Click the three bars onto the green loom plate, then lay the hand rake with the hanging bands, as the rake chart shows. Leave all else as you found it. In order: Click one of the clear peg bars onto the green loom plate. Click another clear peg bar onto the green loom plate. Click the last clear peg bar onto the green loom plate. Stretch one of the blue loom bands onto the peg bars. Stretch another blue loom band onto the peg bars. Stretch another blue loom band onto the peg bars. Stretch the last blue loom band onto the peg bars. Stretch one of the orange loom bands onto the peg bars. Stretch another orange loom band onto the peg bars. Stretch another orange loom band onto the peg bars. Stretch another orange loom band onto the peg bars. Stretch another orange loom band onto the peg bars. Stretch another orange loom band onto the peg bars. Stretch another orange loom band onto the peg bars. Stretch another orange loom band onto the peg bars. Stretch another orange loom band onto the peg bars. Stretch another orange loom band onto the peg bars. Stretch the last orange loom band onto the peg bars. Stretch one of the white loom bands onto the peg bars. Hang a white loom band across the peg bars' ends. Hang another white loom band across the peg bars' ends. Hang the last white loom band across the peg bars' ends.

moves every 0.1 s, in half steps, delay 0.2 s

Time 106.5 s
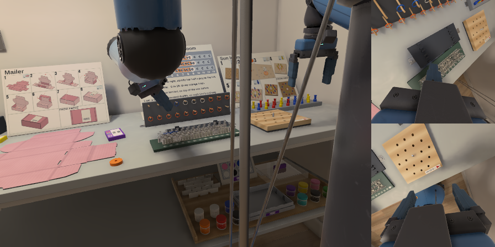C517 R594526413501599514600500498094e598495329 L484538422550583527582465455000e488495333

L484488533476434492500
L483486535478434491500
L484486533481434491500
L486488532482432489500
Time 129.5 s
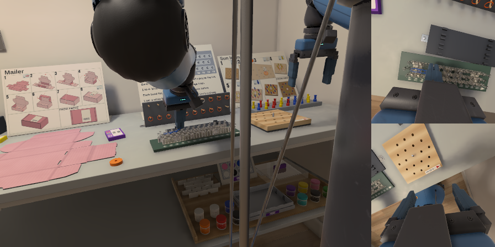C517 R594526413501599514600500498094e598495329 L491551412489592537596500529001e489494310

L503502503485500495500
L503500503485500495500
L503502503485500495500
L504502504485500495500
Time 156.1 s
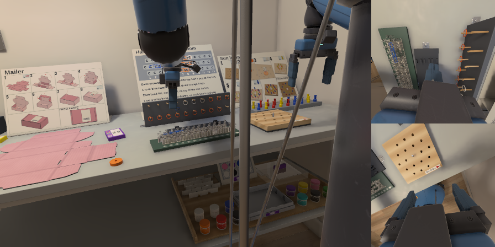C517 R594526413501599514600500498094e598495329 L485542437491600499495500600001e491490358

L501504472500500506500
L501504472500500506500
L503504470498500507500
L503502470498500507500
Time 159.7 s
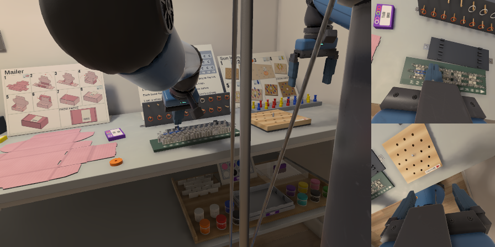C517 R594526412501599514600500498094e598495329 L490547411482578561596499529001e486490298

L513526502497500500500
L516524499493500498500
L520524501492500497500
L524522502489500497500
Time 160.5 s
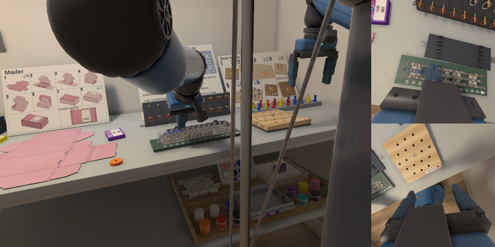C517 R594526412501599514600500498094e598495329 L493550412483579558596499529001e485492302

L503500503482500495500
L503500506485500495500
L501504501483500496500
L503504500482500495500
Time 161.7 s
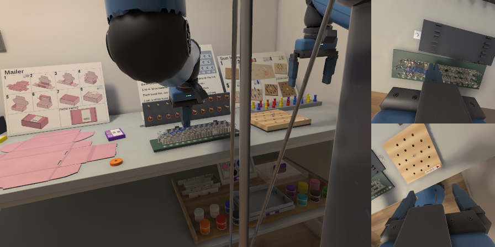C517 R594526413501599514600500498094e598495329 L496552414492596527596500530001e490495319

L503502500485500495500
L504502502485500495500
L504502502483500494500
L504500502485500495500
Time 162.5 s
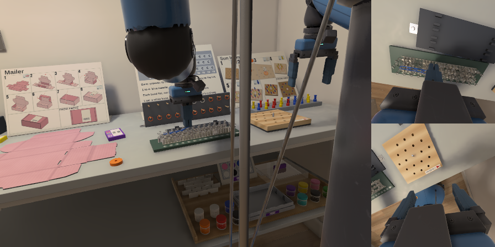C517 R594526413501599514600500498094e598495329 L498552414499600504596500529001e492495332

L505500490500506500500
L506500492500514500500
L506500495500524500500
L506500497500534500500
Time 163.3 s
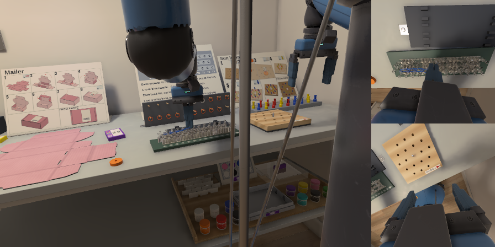C517 R594526413501599514600500498094e598495329 L499553412500600501600500500001e492495332

L510500496500570500500
L509500495500572500500
L507500493500572500500
L506500495500572500500
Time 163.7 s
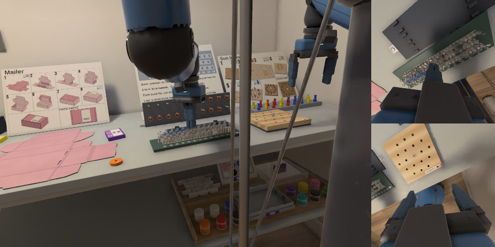C517 R594526413501599514600500498094e598495329 L501553412500600500586500449001e492495332

L505500493499572499500
L505500490499572499500
L503500492501572499500
L502500490501570499500
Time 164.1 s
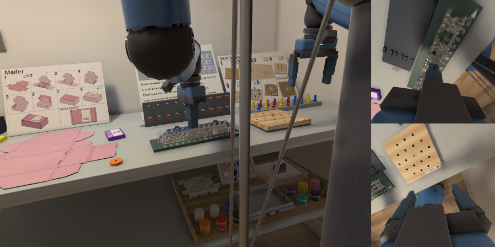C517 R594526413501599514600500498094e598495329 L502553410500600500545500411001e492495331

L502500490499560499500
L500498492499548496500
L499498496498530489500
L499498499497510481500
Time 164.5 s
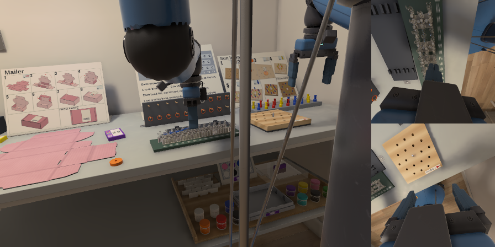C517 R594526413501599514600500498094e598495329 L503553408501600500495500400001e491495329

L500498500495502480500
L500498500497502481500
L500498500498502480500
L500500500497502479500
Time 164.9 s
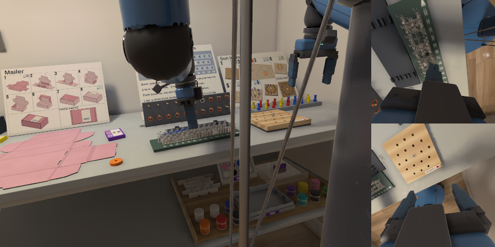C517 R594526413501599514600500498094e598495329 L502552408512599497481499402001e491495330

L500500500495502480500
L500498500495500480500
L500498500497502481500
L499500499497502481500
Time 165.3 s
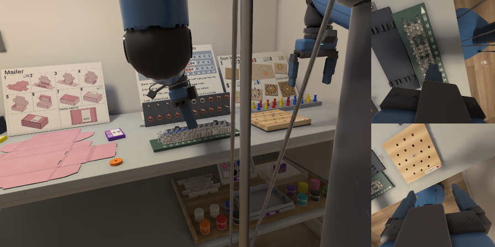C517 R594526413501599514600500498094e598495329 L502552408527596494480499402001e491495332

L499500499495502480500
L497500500495502480500
L499500499498500486500
L500500494499500493500
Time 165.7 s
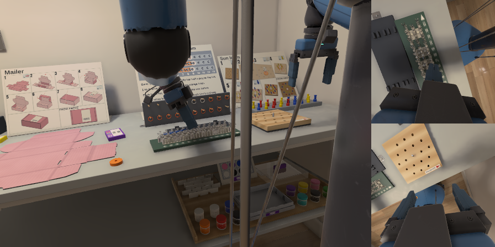C517 R594526413501599514600500498094e598495329 L502552408541591490478499402001e490495335

L499500490
L499500490
hold
hold
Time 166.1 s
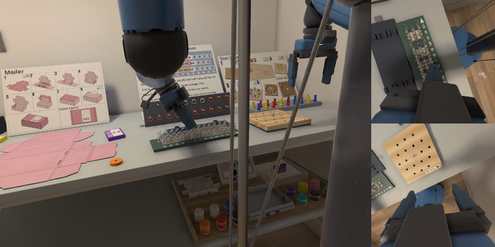C517 R594526413501599514600500498094e598495329 L502552407547587489478500403001e489495335

L500500497
hold
hold
hold
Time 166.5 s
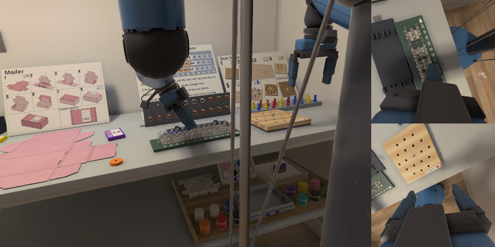C517 R594526413501599514600500498094e598495329 L501552406547588489478500403001e489495334

L501498499500500500507
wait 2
L500500500
L500500503
L501500507
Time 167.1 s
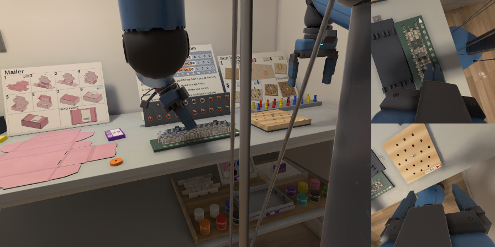C517 R594526413501599514600500498094e598495329 L502552406547588489478500403006e489495334

L502498509
L504498507
L503496506
L501494504
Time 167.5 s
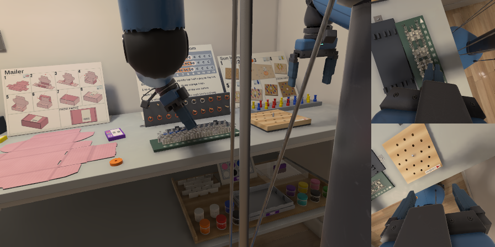C517 R594526413501599514600500498094e598495329 L502552407547588489478500403005e489495336

L501494501503508503500
L501498499505518509500
L503500497508530517500
L504500496509540522500
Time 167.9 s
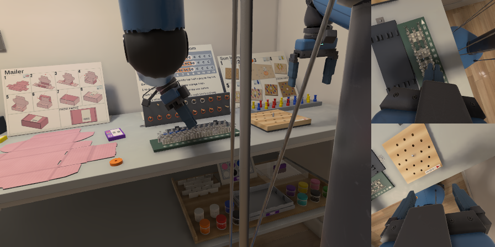C517 R594526413501599514600500498094e598495329 L502551408546588488475500403005e489495336

L502498496508538520500
L499494496505524514500
L497494500503500503500
L494496503505474490500
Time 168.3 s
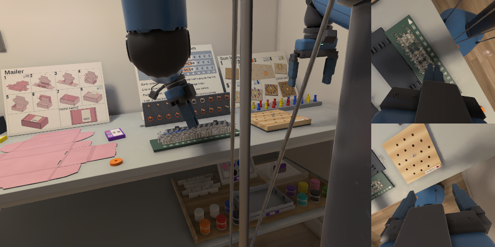C517 R594526413501599514600500498094e598495329 L503551407529594484451501413005e490495337

L493498504505454482500
L490498504504442475500
L490498507501438469500
L488498505496438466500
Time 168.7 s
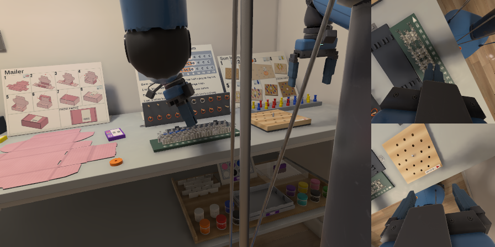C517 R594526413501599514600500498094e598495329 L502550408536593492465505406005e490495333

L487498507493444466500
L487498507494452467500
L490502504495466474500
L496508501496484487500
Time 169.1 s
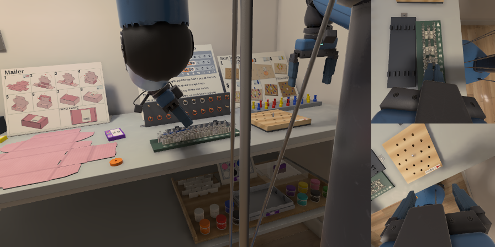C517 R594526413501599514600500498094e598495329 L499549409557581512513505401005e491495327

L499510501499494496500
L500512500
L500510500
L501506501500500500497
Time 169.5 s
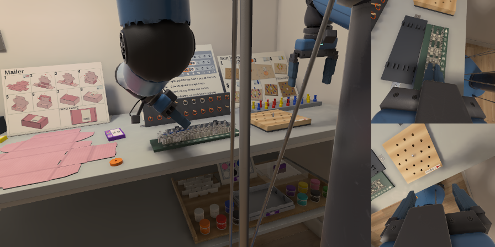C517 R594526413501599514600500498094e598495329 L498551410564574520529500404005e491495326

L500498500
L500490500
L500482500500502500509
L500480500500502500500
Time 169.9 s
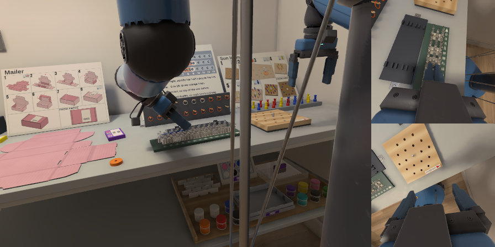C517 R594526413501599514600500498094e598495329 L498552410565574520530500405005e491495326

L500486500
hold
L500498500
hold
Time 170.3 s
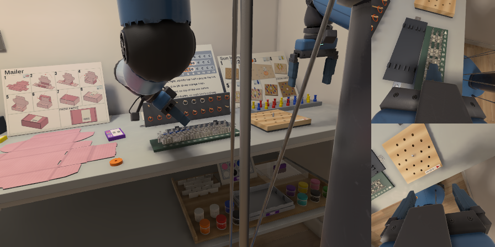C517 R594526413501599514600500498094e598495329 L498548410564574519529500404000e491495326

hold
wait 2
L498480504496492501495
L493464510487484501500
L482470519476466500500
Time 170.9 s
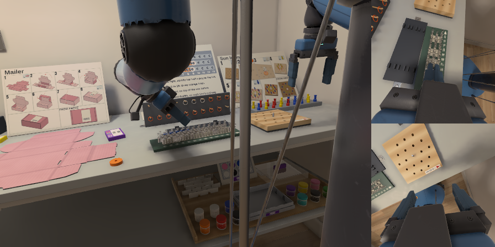C517 R594526413501599514600500498094e598495329 L498548410565574519529500404004e491495326

L475484529467450500500
L470494533465442500500
L469498534465440500500
L468496533467438500500
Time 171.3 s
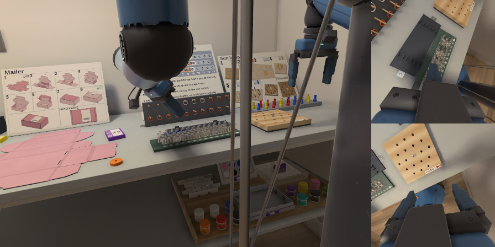C517 R594526413501599514600500498094e598495329 L493542415557579523556482419000e490495327

L468496530469436499500
L466498528473436497500
L465498527475436496500
L465498527475434496500
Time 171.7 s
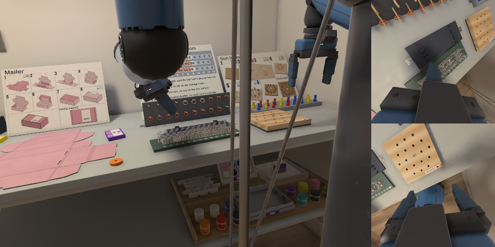C517 R594526413501599514600500498094e598495329 L487542422547584526583468455000e489495332

L465498527478432496500
L465496524482432495500
L465496524483432494500
L467496523485432492500
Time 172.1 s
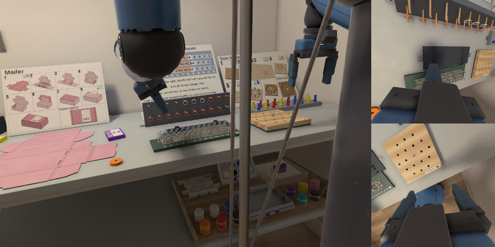C517 R594526413501599514600500498094e598495329 L478541428533589532591461515000e488495335

L467496520488432492500
L467496520490432493500
L467496520492432491500
L468496519493430490500
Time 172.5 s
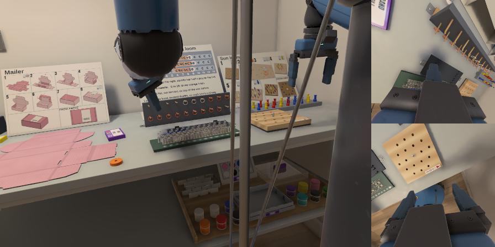C517 R594526413501599514600500498094e598495329 L471540433520591536568461562000e487494338

L471496519496430490500
L471496519499432490500
L472496517502432490512
L475502517505436490500
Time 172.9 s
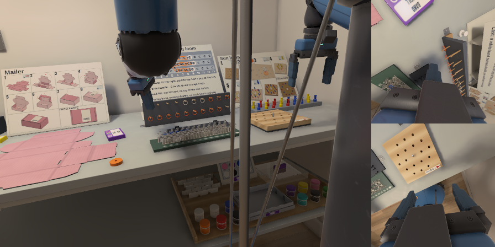C517 R594526413501599514600500498094e598495329 L464540438507592539524460589000e486494340

L478510520505444490500
L484522521505462493500
L489532521503480497500
L495534518501490499500
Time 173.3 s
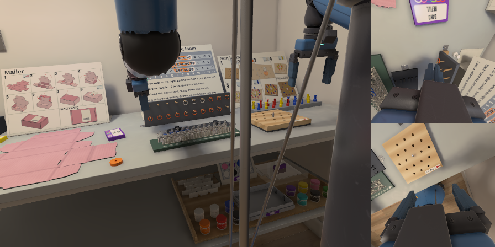C517 R594526413501599514600500498094e598495329 L459541442495591542480458589011e486494342

L497530514
L498518507
hold
hold
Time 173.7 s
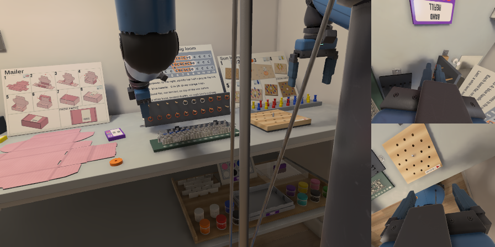C517 R594526413501599514600500498094e598495329 L457548446494590542473458587012e485493345

hold
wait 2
L497504511
L493508522
L492508527
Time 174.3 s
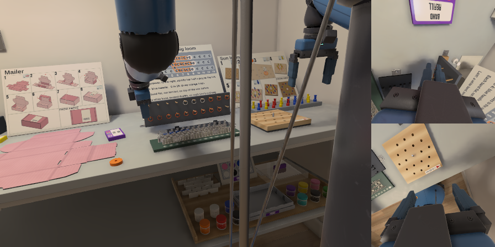C517 R594526413501599514600500498094e598495329 L457549446494590542474458587012e485493345

L492510524
L495512515
L498512510
L500510506
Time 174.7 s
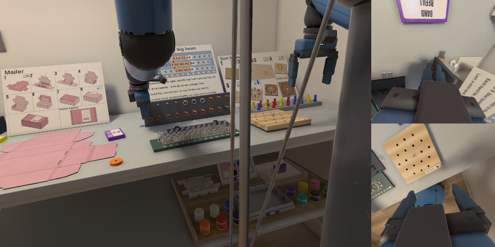C517 R594526413501599514600500498094e598495329 L456551452494590542474458587012e483492350

L498508504
L501506504
L501508504
hold
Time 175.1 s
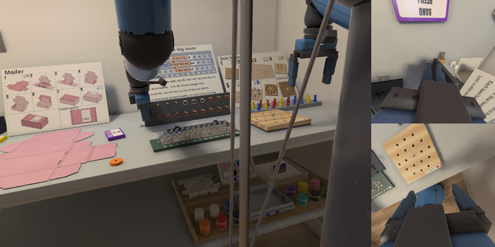C517 R594526413501599514600500498094e598495329 L456553453494590542474457587012e483491352

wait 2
L501506501499502499500
L503510503
L504510502
hold
L503510500
hold
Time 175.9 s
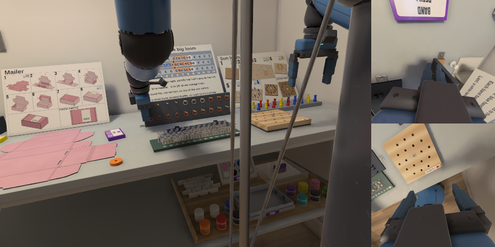C517 R594526413501599514600500498094e598495329 L456553454494590543474457586012e483491353

hold
L501508499499500499497
hold
hold
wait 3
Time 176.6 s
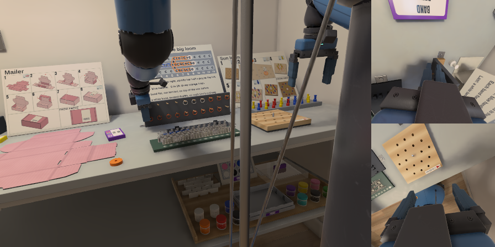C517 R594526413501599514600500498094e598495329 L456554454494590543474457586010e483491353

hold
L500504494499500501497
hold
hold
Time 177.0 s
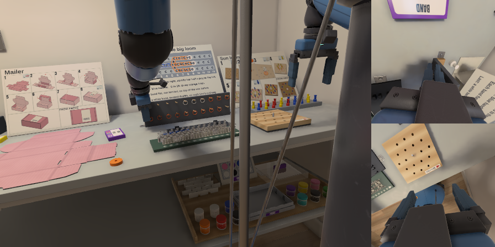C517 R594526412501599514600500498094e598495329 L456554455494590543474457586002e483491354

hold
hold
L502498493499500499496
L503494489
L506494480
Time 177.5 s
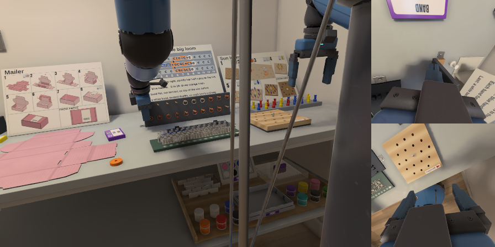C517 R594526413501599514600500498094e598495329 L456554455494590543474457587001e483491354

L507496472
L511498465496496498500
L514502460490492495500
L517504462482484489500
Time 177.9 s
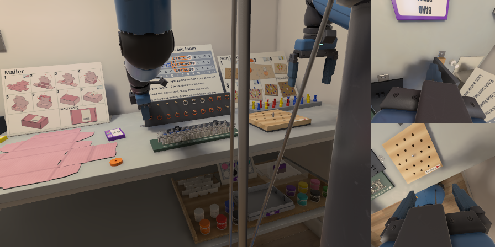C517 R594526413501599514600500498094e598495329 L456553453494590543474457587000e483491351

L515498469474476486500
L514496477468470486500
L513494482467468487500
L516496479467468487500
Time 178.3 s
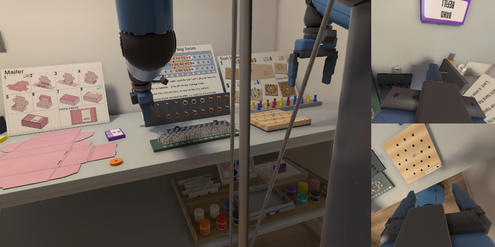C517 R594526413501599514600500498094e598495330 L459553446495594534464467587000e484492351

L518494481469470490500
L518494478476478498500
L518492478484486501500
L521494478489494502500
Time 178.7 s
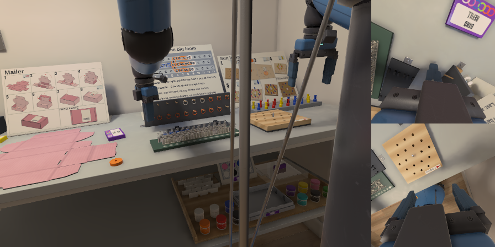C517 R594526413501599514600500498094e598495329 L463552441500600506440495580000e482488360

L521496478493498504500
L518496478496500504500
L521498475497500503500
L518496478497500503500
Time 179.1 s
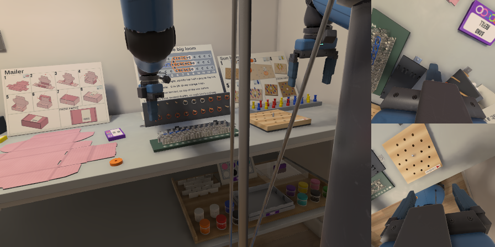C517 R594526413501599514600500498094e598495329 L467551437498600497434501576000e484488360

L518496478496500504500
L519498477496500504500
L518496478496500504500
L518496478496500504500
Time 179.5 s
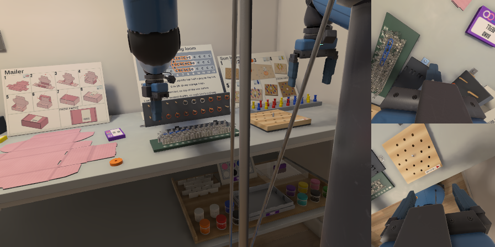C517 R594526413501599514600500498094e598495329 L471550432495600495435501576000e486490356

L521496478497500503500
L519496480497500503500
L521496478496500504500
L519496477496500504500
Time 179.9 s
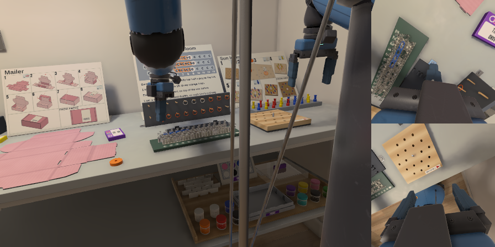C517 R594526413501599514600500498094e598495329 L475549427492599492434500575000e488491352

L518494478496500504500
L518494478496500504500
L521496478497500503500
L521496478497500503500
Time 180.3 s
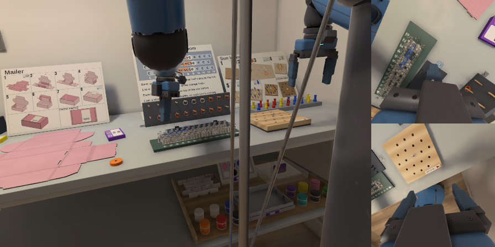C517 R594526413501599514600500498094e598495329 L479549422488599489434501575000e490492349

L518494478496500504500
L519496477496500504500
L519496480497500503500
L519496480497500503500
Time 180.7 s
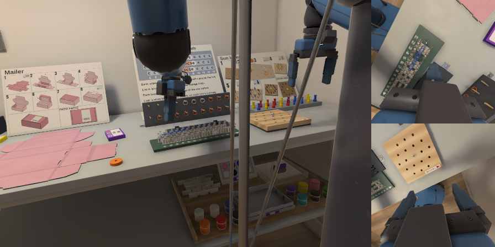C517 R594526413501599514600500498094e598495329 L483548417486598486435501576000e491493345

L518496478497502506500
L518494481498508507500
L516494482500516508500
L515496484500530511500
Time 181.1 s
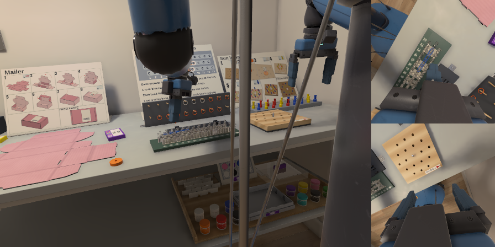C517 R594526413501599514600500498094e598495329 L487547413482597484435500576000e492494342

L512496489501542516500
L510496491499550520500
L510494491498554524500
L512494492495556527500
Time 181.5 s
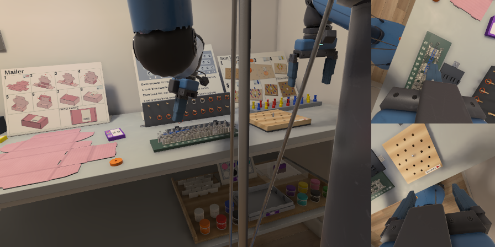C517 R594526413501599514600500498094e598495329 L490546410471595490453495588000e493495337

L513494493492554527500
L513494493490548525500
L510496493492538524500
L509500498492528518500
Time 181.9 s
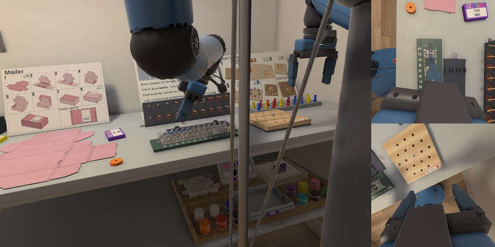C517 R594526413501599514600500498094e598495329 L492545408451587503495493600000e493495331

L506506497494518511500
L503510497497508506500
L499512499499502501500
L500508500
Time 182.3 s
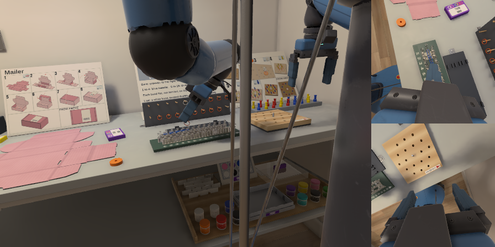C517 R594526413501599514600500498094e598495329 L494545407440579511518500598000e493495329

hold
hold
hold
hold
